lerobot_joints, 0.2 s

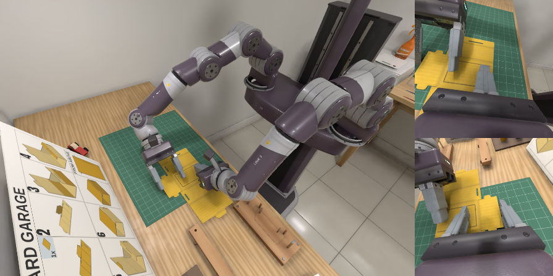R joints 10 55 44 30 -121 -73 -124, 581 -100 22, 6 82 -57, 99 -10 -3, 68. L joints -11 48 33 70 -103 -58 -145, 481 -84 20, -7 -83 -56, -100 9 0, 0. Torso joints 644. Base. Camera 791 235 621, -51 -48 -71, -74 67 8
{"right_j1.pos": 10.4, "right_j2.pos": 55.4, "right_j3.pos": 43.7, "right_j4.pos": 30.3, "right_j5.pos": -121.4, "right_j6.pos": -72.6, "right_j7.pos": -124.1, "right_grip.pos": 72, "left_j1.pos": -11.4, "left_j2.pos": 47.9, "left_j3.pos": 32.6, "left_j4.pos": 69.7, "left_j5.pos": -103.4, "left_j6.pos": -58.0, "left_j7.pos": -144.7, "left_grip.pos": 0, "t1.pos": 644.2, "forward.pos": 0.0, "left.pos": 0.0, "turn_left.pos": 0.0}

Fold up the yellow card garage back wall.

{"right_j1.pos": 10.4, "right_j2.pos": 51.9, "right_j3.pos": 45.1, "right_j4.pos": 32.3, "right_j5.pos": -122.0, "right_j6.pos": -73.2, "right_j7.pos": -123.4, "right_grip.pos": 70, "left_j1.pos": -11.8, "left_j2.pos": 48.4, "left_j3.pos": 32.9, "left_j4.pos": 69.7, "left_j5.pos": -103.6, "left_j6.pos": -56.8, "left_j7.pos": -144.5, "left_grip.pos": 0, "t1.pos": 643.2, "forward.pos": -0.2, "left.pos": 0.0, "turn_left.pos": 0.0}
